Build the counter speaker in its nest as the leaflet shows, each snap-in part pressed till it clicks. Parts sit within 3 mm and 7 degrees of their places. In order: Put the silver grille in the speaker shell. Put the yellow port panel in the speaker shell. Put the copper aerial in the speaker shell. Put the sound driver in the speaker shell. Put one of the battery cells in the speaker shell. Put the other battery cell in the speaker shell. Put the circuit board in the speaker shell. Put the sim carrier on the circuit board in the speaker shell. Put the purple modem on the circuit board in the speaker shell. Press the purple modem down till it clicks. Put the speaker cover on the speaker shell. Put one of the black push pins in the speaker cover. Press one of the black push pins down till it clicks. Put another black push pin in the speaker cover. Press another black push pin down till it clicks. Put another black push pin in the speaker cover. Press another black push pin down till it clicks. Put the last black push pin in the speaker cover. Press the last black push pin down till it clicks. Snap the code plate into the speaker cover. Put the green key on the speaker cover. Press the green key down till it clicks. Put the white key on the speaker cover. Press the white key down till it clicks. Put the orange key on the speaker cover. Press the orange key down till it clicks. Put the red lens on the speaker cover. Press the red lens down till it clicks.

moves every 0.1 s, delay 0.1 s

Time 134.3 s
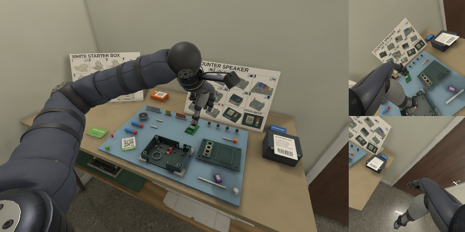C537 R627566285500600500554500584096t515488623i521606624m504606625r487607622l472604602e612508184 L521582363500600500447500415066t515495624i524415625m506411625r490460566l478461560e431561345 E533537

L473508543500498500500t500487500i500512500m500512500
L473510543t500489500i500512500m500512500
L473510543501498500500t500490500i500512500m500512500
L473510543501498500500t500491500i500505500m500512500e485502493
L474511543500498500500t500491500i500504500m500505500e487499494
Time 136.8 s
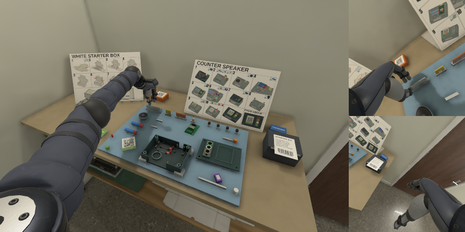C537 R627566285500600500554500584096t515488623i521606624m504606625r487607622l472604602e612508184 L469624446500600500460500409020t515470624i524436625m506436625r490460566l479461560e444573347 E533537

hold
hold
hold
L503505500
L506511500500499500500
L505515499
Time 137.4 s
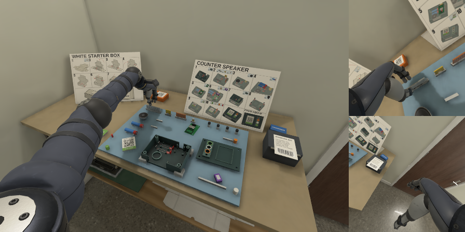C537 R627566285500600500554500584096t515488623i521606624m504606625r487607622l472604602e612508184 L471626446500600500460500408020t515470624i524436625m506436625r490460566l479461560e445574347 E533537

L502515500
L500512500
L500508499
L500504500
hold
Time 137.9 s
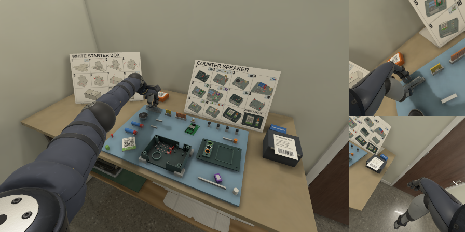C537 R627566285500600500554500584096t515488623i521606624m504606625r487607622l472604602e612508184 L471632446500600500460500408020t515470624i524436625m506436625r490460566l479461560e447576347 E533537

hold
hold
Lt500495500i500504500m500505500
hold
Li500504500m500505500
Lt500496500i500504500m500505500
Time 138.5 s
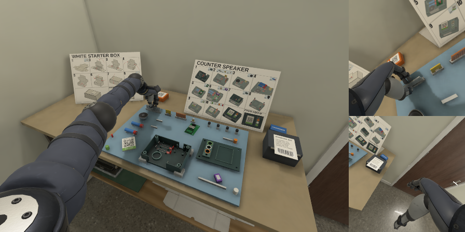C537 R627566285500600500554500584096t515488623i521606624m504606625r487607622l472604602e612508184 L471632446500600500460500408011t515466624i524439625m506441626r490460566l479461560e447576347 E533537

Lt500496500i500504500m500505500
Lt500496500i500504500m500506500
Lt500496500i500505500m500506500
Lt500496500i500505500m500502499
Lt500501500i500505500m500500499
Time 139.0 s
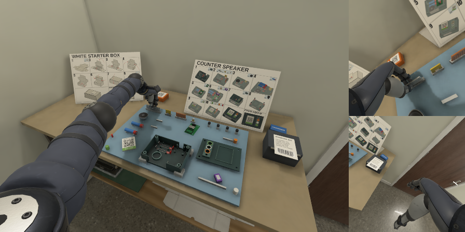C537 R627566285500600500554500584096t515488623i521606624m504606625r487607622l472604602e612508184 L471632446500600500460500408001t515462625i524446626m506447626r490460566l479461560e447576347 E533537

Lt501487495i499505498m499508496r500500499l500500499
Lt503473487i497511494m499515492r500500497l500500497
Lt505463479i496515491m498519489
Lt505465481r500500497l501500497
Lr500500497
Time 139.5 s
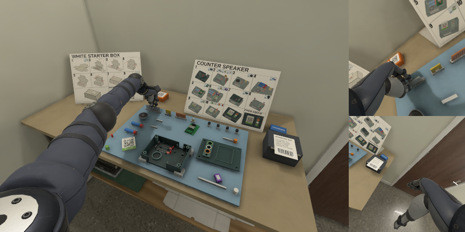C537 R627566285500600500554500584096t515488623i521606624m504606625r487607622l472604602e612508184 L471632446500600500460500408000t516460624i528449624m506448625r490460563l479461557e447576347 E533537

L500497499i492514493l501500498
L500492499r500500497l500500498
L500488499
L501486498m497517490r499500497l500500498
L502485492e479495497
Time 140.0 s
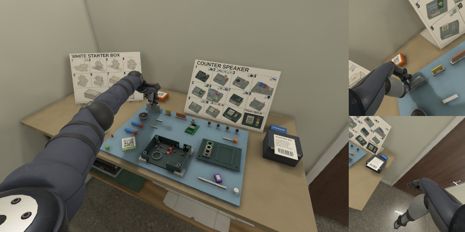C537 R627566285500600500554500584096t515488623i521606624m504606625r487607622l472604602e612508184 L471627446500600500460500408000t517460624i528449624m507448625r490460559l479461554e444575347 E533537

L502486483r500499498l500499498e463496493
L503487473499500499500
L505488463
L506488456499499498500t504465481i492515493r499499499l500499499
L507490451
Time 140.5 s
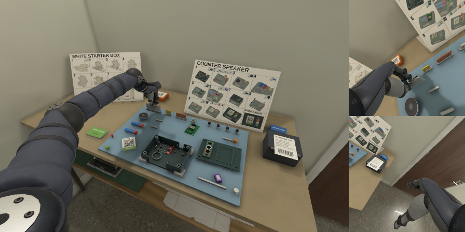C537 R627566285500600500554500584096t515488623i521606624m504606625r487607622l472604602e612508184 L474620430501600500461501408000t516460624i525448624m507448625r490459557l479459552e421573340 E533537

L508491448
L508493448499500499500i500518491r500498499
L508494448498500498500
L508494448
L508494448499500498500
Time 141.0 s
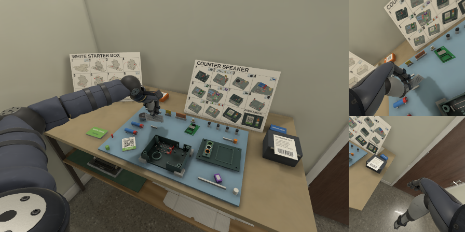C537 R627566285500600500554500584096t515488623i521606624m504606625r487607622l472604602e612508184 L478617401503600499462500408000t518460624i526448625m507449625r490457556l478459551e404569329 E533537

L508496448
L508497448499499499500
L508498449498499499500
L508498451
L507500454499500499500t501466481i494515492
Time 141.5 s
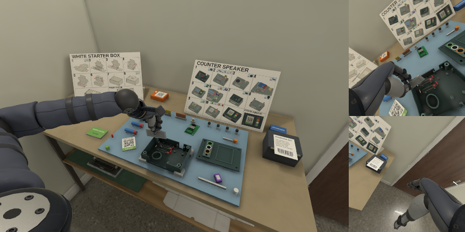C537 R627566285500600500554500584096t515488623i521606624m504606625r487607622l472604602e612508184 L483615372505600498463500407000t518460624i526448624m507448625r490457556l478459551e395565321 E533537

L506502459
L505503467499500499500
L504505475
L503509485499500499500
L502509493
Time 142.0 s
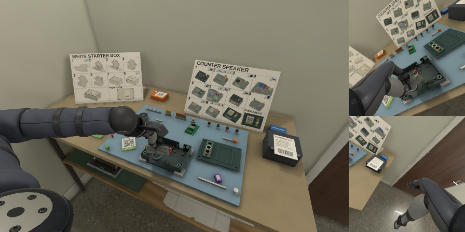C537 R627566285500600500554500584096t515488623i521606624m504606625r487607622l472604602e612508184 L485618356507600497463500407000t517459624i522446625m507449625r490457556l478459551e393563318 E533537

hold
L500501500
L500500500
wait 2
Lt500467482i497517492
hold
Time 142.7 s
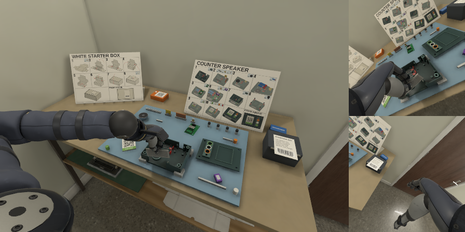C537 R627566285500600500554500584096t515488623i521606624m504606625r487607622l472604602e612508184 L485619355507600497463500407000t517459624i523446625m507449625r490457556l478459551e393564318 E533537

hold
L500500500t501466481i493512494m497518489
hold
hold
Li494514493
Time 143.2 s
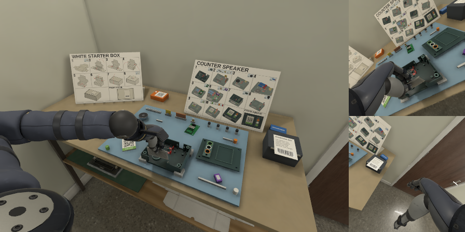C537 R627566285500600500554500584096t515488623i521606624m504606625r487607622l472604602e612508184 L485619355507600497463500407000t516459624i526448624m507447626r490457556l478459551e393564318 E533537

hold
hold
L500500500501498502500
L501500500503495505500
L502502500503496505500
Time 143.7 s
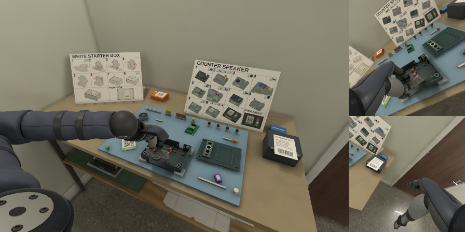C537 R627566285500600500554500584096t515488623i521606624m504606625r487607622l472604602e612508184 L485620355505600498465500406000t515459624i522447625m506448626r490457556l478459551e395565320 E533537

L501506500
L499508498500499501500
L498507496
L498507496
L499508498500500500500
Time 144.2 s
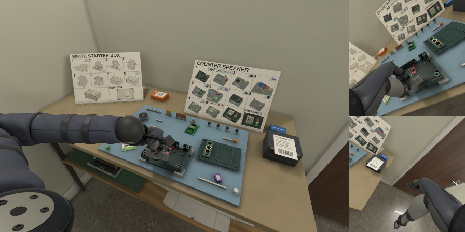C537 R627566285500600500554500584096t515488623i521606624m504606625r487607622l472604602e612508184 L485622355502600501468501405000t515459623i522447625m506448625r490457556l478459551e396567322 E533537

L498508500
L495506501
L494504501499501500500
L496504500500504501500i497517492
L497504499501505502500
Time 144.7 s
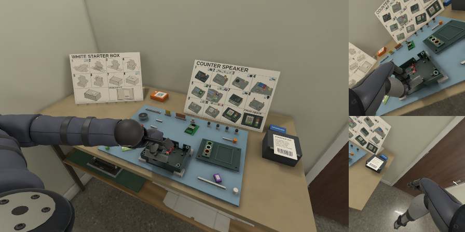C537 R627566285500600500554500584096t515488623i521606624m504606625r487607622l472604602e612508185 L485624355501600501466502406000t515459623i523446625m506448625r490457556l478459551e395566321 E533537

L498505499501503503500
L499506499501501504500
L500506499502501505500
L499508499504499502500
L499511499506497497500
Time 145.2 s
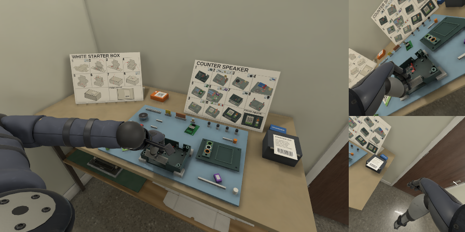C537 R627566285500600500554500584096t515488623i521606624m504606625r487607622l472604602e612508185 L485625354494600506461503408000t516459623i525446625m506448625r490457556l478459551e397569323 E533537

L498510499505497496500
hold
hold
L498504501500500500500
hold
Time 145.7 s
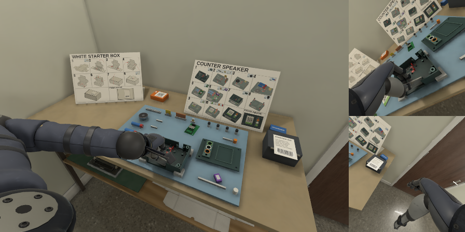C537 R627566285500600500554500584096t515488623i521606624m504606625r487607622l472604602e612508185 L485627354498599512464510407000t516459623i525446625m506448625r490457556l478459551e397570323 E533537

hold
L497501501
L498493501
L498485501499500499500
L498486503496502494500
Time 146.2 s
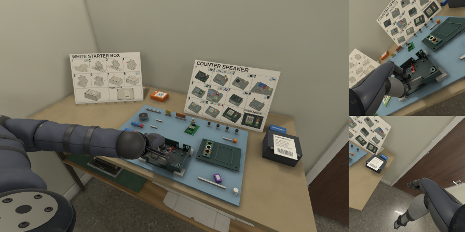C537 R627566285500600500554500584096t515488623i521606624m504606625r487607622l472604602e612508184 L485625354497599512464510407000t516459623i525447625m506448625r490457556l478459551e396568322 E533537

L499490505493504489500
L499493506492505487500
L499494506492505487500
L500496504495503492500
L500498502
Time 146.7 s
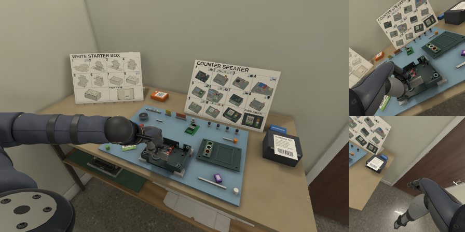C537 R627566285500600500554500584096t515488623i521606624m504606625r487607622l472604602e612508184 L485620356517599499459506409000t516459623i525447625m506448625r490457556l478459551e389560314 E533537

L500500501500500499500
L500500500
hold
Lt503468482i494518491
hold
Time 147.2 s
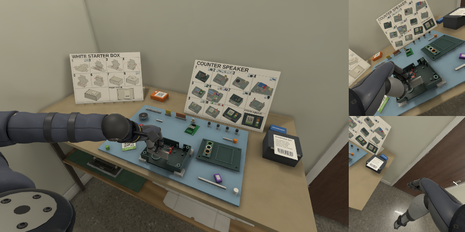C537 R627566285500600500554500584096t515488623i521606624m504606625r487607622l472604602e612508184 L486620356518598498459506409000t516459623i525447625m506448625r490457556l478459551e389560313 E533537

hold
L500500499498502501500
L500501499497504502500
L500506499
L500510499
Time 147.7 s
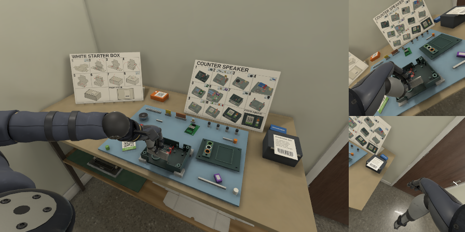C537 R627566285500600500554500584096t515488623i521606624m504606625r487607622l472604602e612508184 L485621355516599495455503411000t516459623i525447625m506448625r490457556l478459551e390560314 E533537

L499508497
L498505495
L498504496
L499505498
L502504499
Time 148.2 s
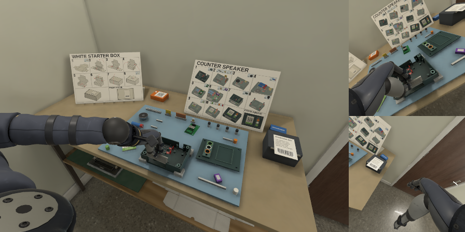C537 R627566285500600500554500584096t515488623i521606624m504606625r487607622l472604602e612508184 L485625354516599495456503410000t516459623i525447625m506448625r490457556l478459551e389560314 E533537

L503502499
L501501498499498500500
L500500498499495499500
L499501499499495497500
L498502499499497496500
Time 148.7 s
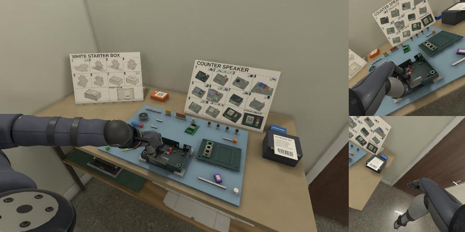C537 R627566285500600500554500584096t515488623i521606624m504606625r487607622l472604602e612508184 L485625354519598495460503408000t515459623i524447625m506447625r490457556l478459551e390561314 E533537

L497502499498499495500
L497503500499500495500
L498506500504502496500
L498508500507503497500
L499505499
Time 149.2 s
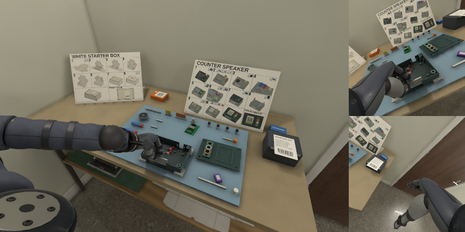C537 R627566285500600500554500584096t515488623i521606624m504606625r487607622l472604602e612508184 L484628354526596499459510409000t515459623i524447625m506448626r490457556l478459551e388558311 E533537

L500501500502500500500
L500500500501500500500
hold
hold
L500503500t502475488i496514494m499514493
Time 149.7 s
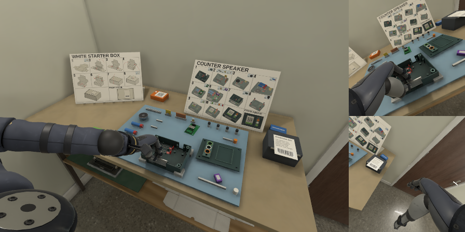C537 R627566285500600500554500584096t515488623i521606624m504606625r487607622l472604602e612508184 L484628354527596500459511409000t515459623i524447625m506448626r490457556l478459551e388558311 E533537

L500505500t501491497i498505498m500505498
L500505500t500501500i500499500m501499500
L500502500t501501500i500498500m503498500
L500493500t500502500i500497500m501497500
L500485500500500501500t500503500i500496500m501496500
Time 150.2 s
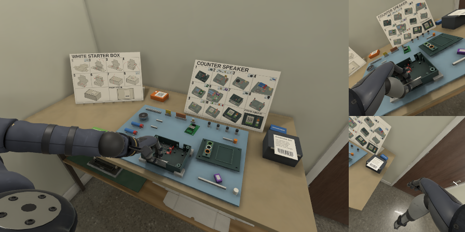C537 R627566285500600500554500584096t515488623i521606624m504606625r487607622l472604602e612508184 L484629354527596500459511409002t516462624i524445625m506445626r490457556l478459551e388558311 E533537

L500483500500500507500t500507500i500493500m501492499r500502504l500500503
L500486501500500513500t500506500r500501504l500501503
L501491501500500514500i499497500r500502507l501502506
L500494501500500513500m500499500
L499496501500500510500r500500503l500500503
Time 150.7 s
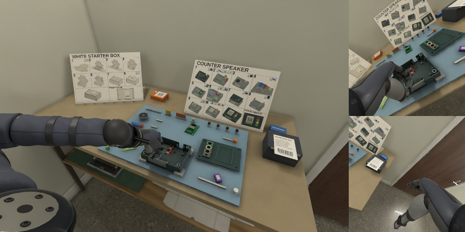C537 R627566285500600500554500584096t515488623i521606624m504606625r487607622l472604602e612508184 L484623354507600500458503409016t515469624i524438625m507437625r490460563l479461557e391562316 E533537

L500496501500500508500r500500502l500500502
L500498500r500500502
hold
Lr500500501l500500501
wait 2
L501500510t499502500i500498500m500498500
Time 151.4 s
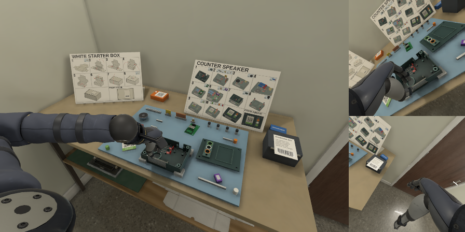C537 R627566285500600500554500584096t515488623i521606624m504606625r487607622l472604602e612508184 L483622354500600500458500409016t516469624i524438625m507437625r490460566l478461560e393564318 E533537

L502499521
L503499531e507504509
L504499539e511504512
L505498545
L505498548
